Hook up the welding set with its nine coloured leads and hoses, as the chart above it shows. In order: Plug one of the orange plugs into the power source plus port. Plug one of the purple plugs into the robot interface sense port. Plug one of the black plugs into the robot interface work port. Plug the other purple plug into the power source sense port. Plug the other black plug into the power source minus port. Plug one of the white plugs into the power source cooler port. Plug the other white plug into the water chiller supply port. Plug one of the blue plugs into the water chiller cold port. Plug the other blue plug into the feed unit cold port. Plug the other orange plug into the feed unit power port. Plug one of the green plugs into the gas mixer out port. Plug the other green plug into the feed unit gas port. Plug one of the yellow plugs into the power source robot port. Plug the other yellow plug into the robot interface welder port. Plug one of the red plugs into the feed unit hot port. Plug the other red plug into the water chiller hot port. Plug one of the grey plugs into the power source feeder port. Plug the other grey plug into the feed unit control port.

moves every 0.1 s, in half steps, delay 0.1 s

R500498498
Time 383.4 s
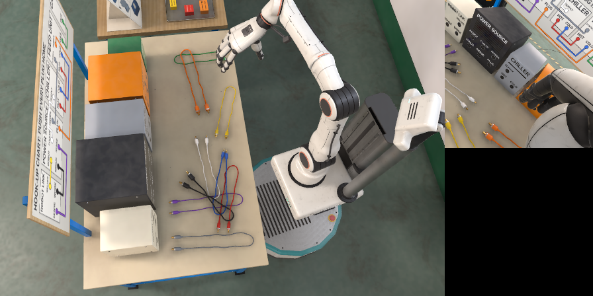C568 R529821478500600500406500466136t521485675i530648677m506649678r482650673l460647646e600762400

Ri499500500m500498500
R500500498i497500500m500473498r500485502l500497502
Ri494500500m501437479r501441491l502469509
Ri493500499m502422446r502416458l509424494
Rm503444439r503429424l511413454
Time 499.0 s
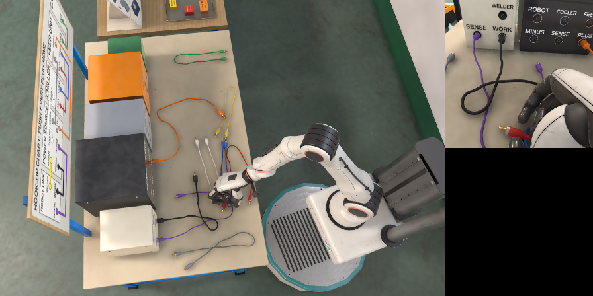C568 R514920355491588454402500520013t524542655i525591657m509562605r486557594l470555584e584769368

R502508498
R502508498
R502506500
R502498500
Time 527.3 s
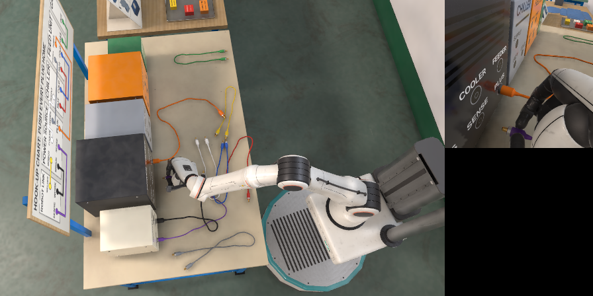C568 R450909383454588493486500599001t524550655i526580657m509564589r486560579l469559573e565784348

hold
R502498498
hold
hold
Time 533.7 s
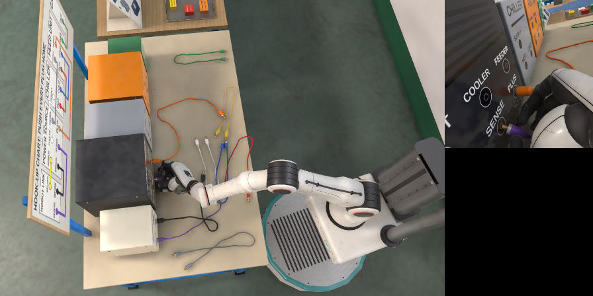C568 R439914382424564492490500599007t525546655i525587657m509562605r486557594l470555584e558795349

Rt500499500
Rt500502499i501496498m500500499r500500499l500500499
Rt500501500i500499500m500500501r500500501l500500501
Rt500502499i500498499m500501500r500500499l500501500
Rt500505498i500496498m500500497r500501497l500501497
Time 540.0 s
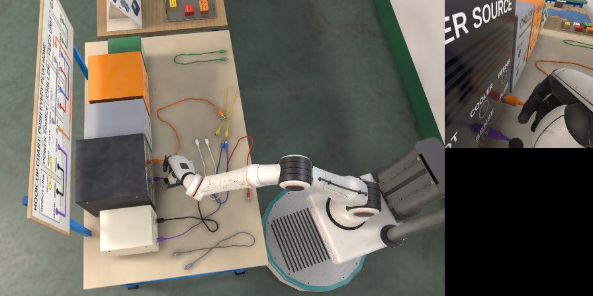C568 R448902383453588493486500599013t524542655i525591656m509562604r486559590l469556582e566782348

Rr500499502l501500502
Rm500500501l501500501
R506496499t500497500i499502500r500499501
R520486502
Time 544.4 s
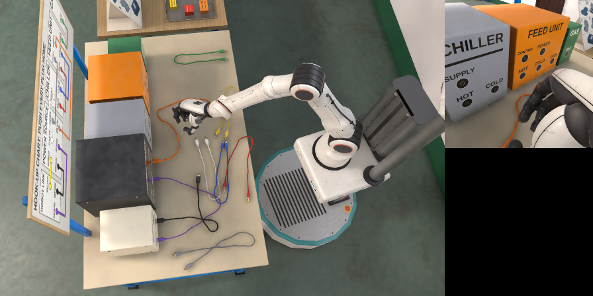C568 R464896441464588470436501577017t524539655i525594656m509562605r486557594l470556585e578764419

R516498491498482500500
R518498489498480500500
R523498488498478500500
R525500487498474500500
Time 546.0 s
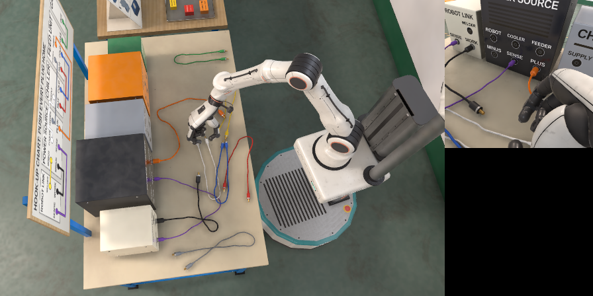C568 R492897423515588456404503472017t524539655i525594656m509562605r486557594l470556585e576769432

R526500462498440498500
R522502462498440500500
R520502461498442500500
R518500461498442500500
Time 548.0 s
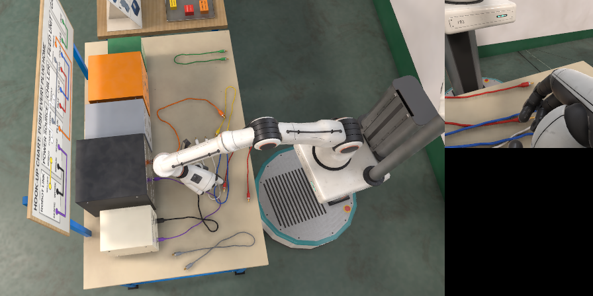C568 R498902386521588542584506446017t524539655i525594656m509562605r486557594l470556585e547804390

R496502491500482502500
R502500502500496502500
hold
hold
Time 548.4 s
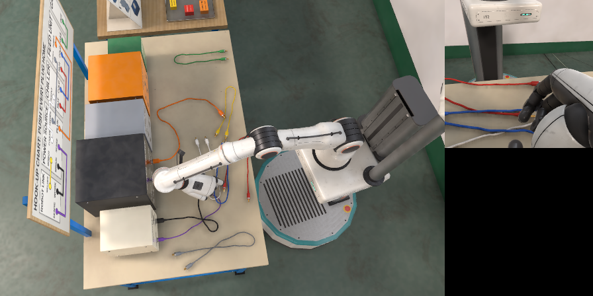C568 R496903384512588546593506464017t524539655i525594656m509562605r486557594l470556585e547807384

R493502493500486500500
R481508482500462500500
R472514476500450500500
R466518477500450502500
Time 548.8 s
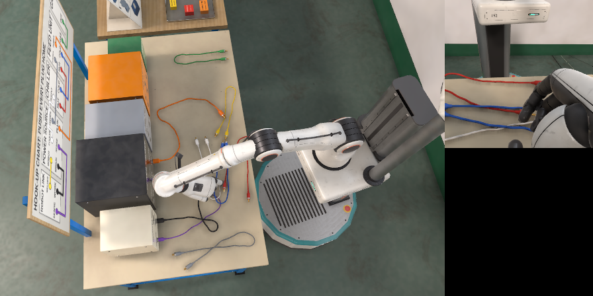C568 R494904383508588547596506471017t524539655i525594656m509562605r486557594l470556585e548809381

R466522485500464502500
R473526495
R484522501
hold
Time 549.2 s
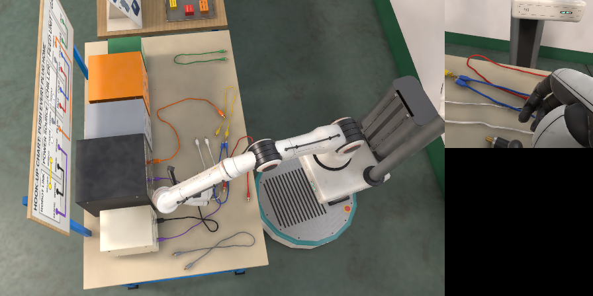C568 R485909379494588547600506501017t524539655i525594656m509562605r486557594l470556585e547817376

hold
hold
hold
hold
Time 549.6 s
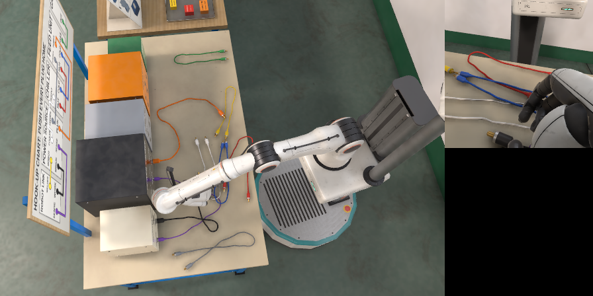C568 R485911379494588547600507501017t524539655i525594656m509562605r486557594l470556585e547819375

hold
R500498502
R499498504
hold
hold
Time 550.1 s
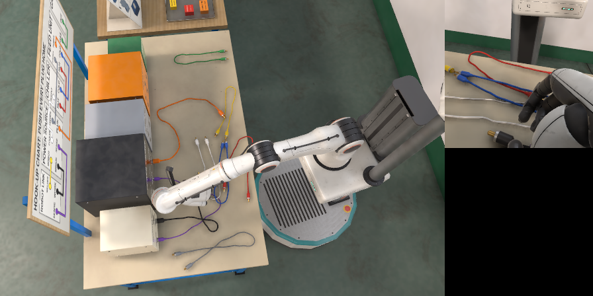C568 R484911379494588547600507501017t524539655i525594656m509562605r486557594l470556585e547819376

R502502502
R499520516500502500500
R496538530500506500500
R496542528
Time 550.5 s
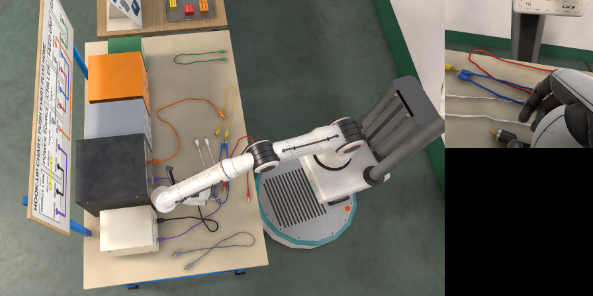C568 R484914381494588547600507500017t524539655i525594656m509562605r486557594l470556585e546820376

R499530516
R501514506
hold
hold
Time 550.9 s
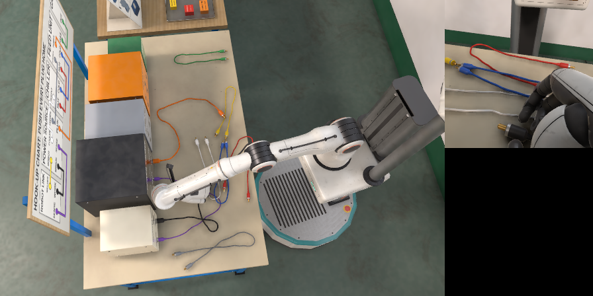C568 R483919384495588547600507498017t524539655i525594656m509562605r486557594l470556585e545826378

hold
R502498502494502501500
R502498502485504501500
R501498506477506502500
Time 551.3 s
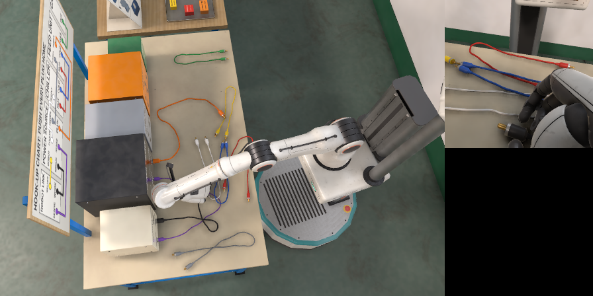C568 R483920384495589545600507497017t524539655i525594656m509562605r486557594l470556585e545825379

R501500506473508501500
R499500506473508501500
R499500506475508501500
R501502504479506502500
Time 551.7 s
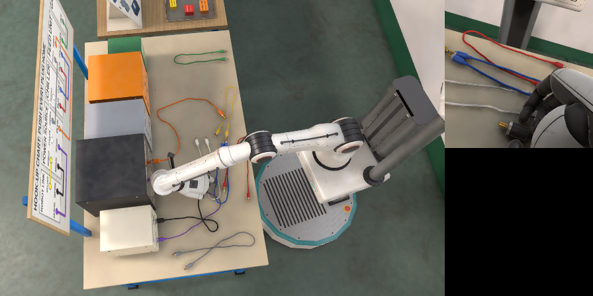C568 R483920384496596528599507491017t524539655i525594656m509562605r486557594l470556585e545818384

R504504503
R502506500
R502508500
hold
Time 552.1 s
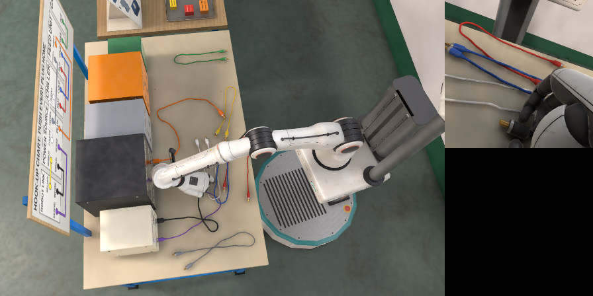C568 R483922384495598521599507488017t524539655i525594656m509562605r486557594l470556585e544815387

R502498500
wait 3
Ri499500501
hold
Rt500501500
R504498499502488500500
R507496495504476499500t501502500i500498500
R507498495506480499500t501505500i501494500
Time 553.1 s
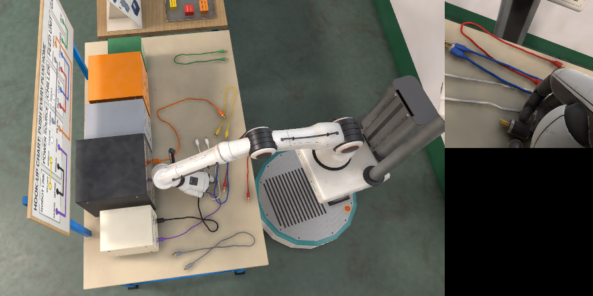C568 R483922384495597522599507492016t524540655i524593657m509562605r486557594l470556585e545815387

hold
Ri501494500
hold
Rt500502500
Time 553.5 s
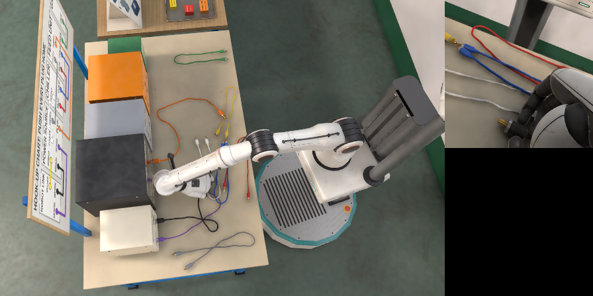C568 R483922383493597524600507501009t525544655i525588657m509562605r486557594l470556585e545814384

hold
Rt500499499i500498499
Rt500502498i501494497m500500497r500501498l500500498
Rt500506497i501491496m500499495r500500496l501500496
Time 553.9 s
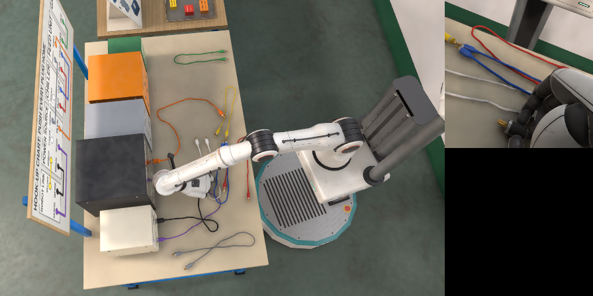C568 R483922383493597524600507501007t525546655i525586657m509562605r486557594l470556585e545814384

Rt500505498i501494497r500500496
Ri500495499m500500495r500500496l501501496
Ri501496499m500500495r500500496l501501496
Rt501510497i501491497r500500496
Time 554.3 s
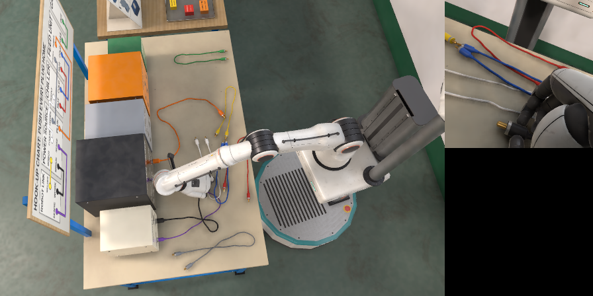C568 R483922383493597524600507501005t524546654i526583656m509561600r486557589l470556580e545814384

Rt502515494i503486493m500500496r500501496l500501497
R502494500t502516493i503485492m500500496r499501496l500501497
R502488500t502517493i503484492m500500496r499501496l500501497
R502478500m500501496r499501497l500501497
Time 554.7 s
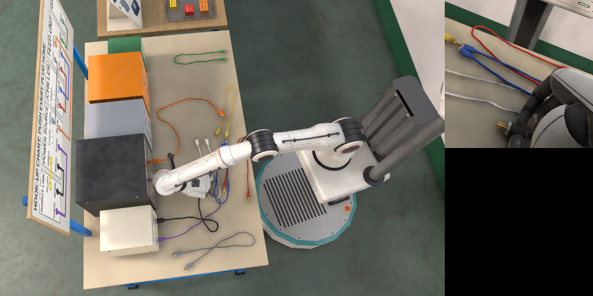C568 R483921383493597524600507501004t524547654i526582656m509561594r486558584l470557576e545814384

R502470500r500502497
R502464500m500502498l500501498
R502460500
R502470502m500501499r499502499
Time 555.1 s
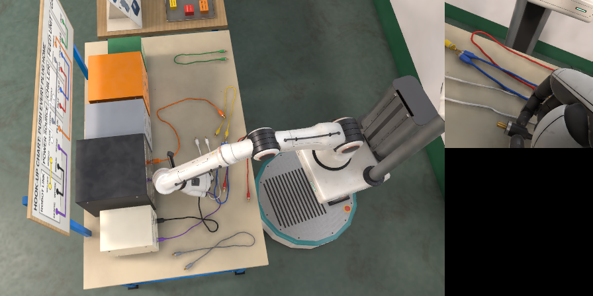C568 R483916383493597524600507501004t524547654i526582656m509563590r486559580l469559573e546810384

hold
R502500502500500500500
hold
R502498500
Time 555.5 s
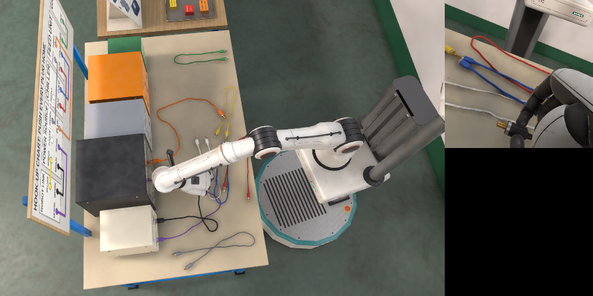C568 R483912383493597524600507501005t524547654i526582656m509564589r485561580l469559572e547808385

hold
R504492499500504500500
R506480499500516500500
R508472500500530500500
R510470500502546498500
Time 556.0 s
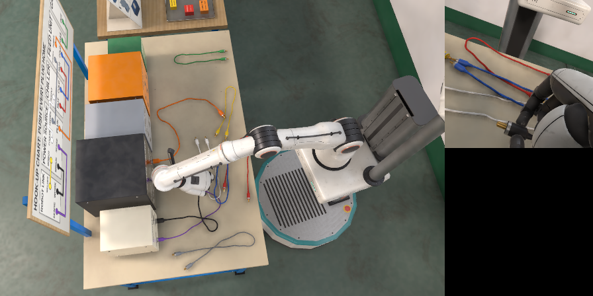C568 R484910383495597524599507493005t524547654i526582656m509564589r485561580l469559572e547807385

R515474499502556498500
R515478499503560496500
R515478499503562496500
R513480498501560496500
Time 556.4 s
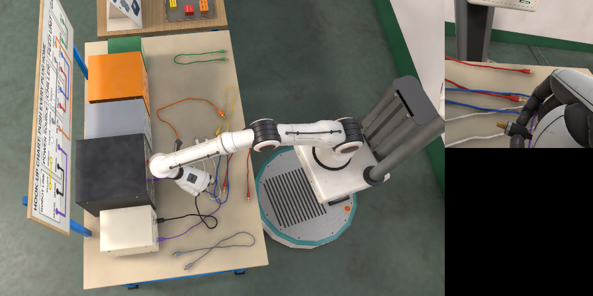C568 R487904382507596527589507454004t524547654i526582656m509564589r485561580l469559572e547805390

R511482498500560498500
R511486498500560498500
R511484496501560496500
R511486498501560496500
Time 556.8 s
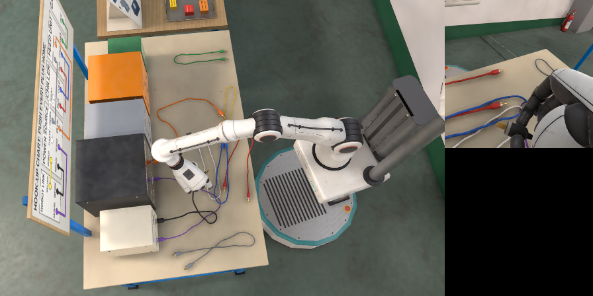C568 R490901382520596522560506420004t524547654i526582656m509564589r485561580l469559572e548800397

R507488497498560498500
R507488497498560498500
R506488499498560498500
R506490499498560498500
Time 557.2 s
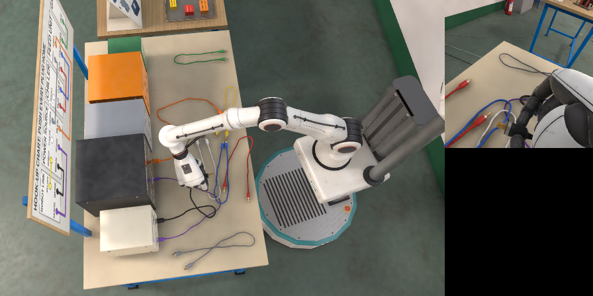C568 R492899380530595511519505402004t524547654i526582656m509564589r485561580l469559572e552791404

R505490497498560500500
R503492496498560500500t504517493i503485493
R502494498498558500500
R500496498498560500500
